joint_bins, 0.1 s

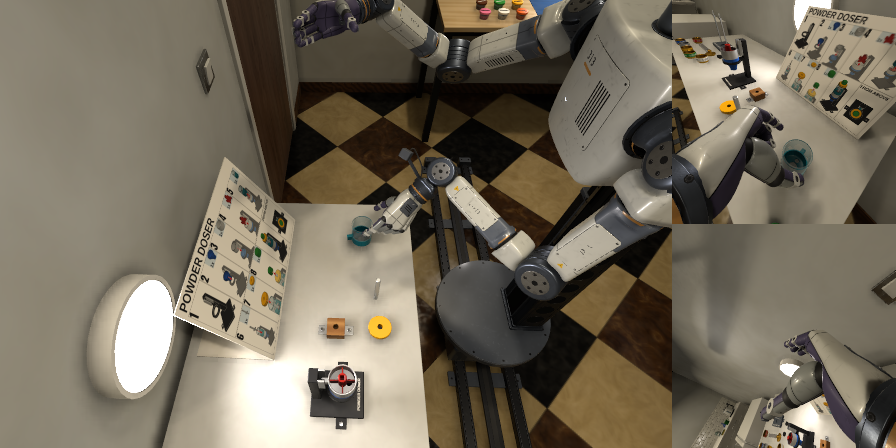R joints 45 28 -14 93 -90 47 -123, 649 -123 1342, 1 100 10, 100 -1 0, 96, tips 15 -12 123, 21 106 124, 4 106 125, -13 107 122, -28 104 102. L joints 12 4 -46 100 -39 -90 124, 531 47 910, 60 -23 -77, -36 -93 0, 53, tips 15 0 125, 15 -93 125, 7 -44 74, -10 -40 66, -21 -39 59. Torso joints 811. Camera 583 654 1734, 4 -58 -81, -100 -5 -2

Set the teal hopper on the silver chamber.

128 128 128 128 128 128 128 255 128 128 128 128 128 128 128 128 128 128 128 128 128 128 128 129 126 128 122 128 132 130 142 128 128 128 128 128 128 128 128 128 128 128 128 128 128 128 128
